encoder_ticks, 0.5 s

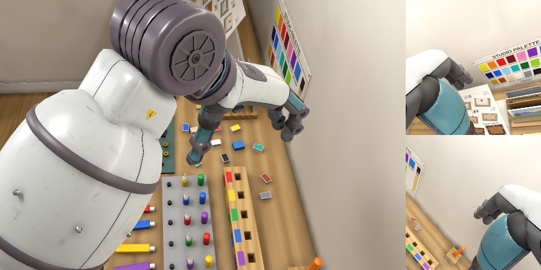R joints 26 75 20 111 76 -95 15, 518 -572 540, 0 0 -100, 100 0 0, 119, tips 21 -14 152, 30 130 154, 6 130 155. L joints 84 31 -54 106 50 -103 56, 703 65 497, 0 0 -100, -100 0 0, 119, tips 22 14 152, 30 -130 154, 6 -130 154. Torso joints 564. Base. Camera 296 -879 988, 30 57 -76, 91 -42 4
2339,2897,2273,3315,2917,965,2224,119,21,-14,152,30,130,154,6,130,155,3004,2403,1434,3257,2622,873,2689,119,22,14,152,30,-130,154,6,-130,154,564,0,0,2048

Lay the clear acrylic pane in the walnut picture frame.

2341,2899,2270,3316,2918,965,2227,119,21,-14,152,30,130,154,6,130,155,3004,2404,1435,3258,2622,874,2688,119,22,14,152,30,-130,154,6,-130,154,564,48,-73,2013
